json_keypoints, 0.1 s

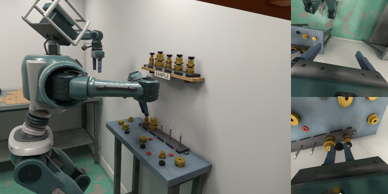R 494 -35 116, 34 3 -94, -7 100 0, 26. L 302 286 313, 0 0 -100, 0 100 0, 110. Base. Camera -48 -1029 494, 46 85 -25, 88 -47 6
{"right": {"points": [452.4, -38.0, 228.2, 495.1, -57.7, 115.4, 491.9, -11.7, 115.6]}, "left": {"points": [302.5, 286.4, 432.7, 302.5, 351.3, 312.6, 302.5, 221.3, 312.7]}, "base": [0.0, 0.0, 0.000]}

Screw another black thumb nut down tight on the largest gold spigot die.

{"right": {"points": [477.6, -71.5, 236.2, 519.3, -78.8, 123.5, 518.0, -58.3, 123.5]}, "left": {"points": [302.6, 286.2, 432.7, 302.6, 351.2, 312.7, 302.6, 221.2, 312.7]}, "base": [-0.1, 0.0, 0.000]}
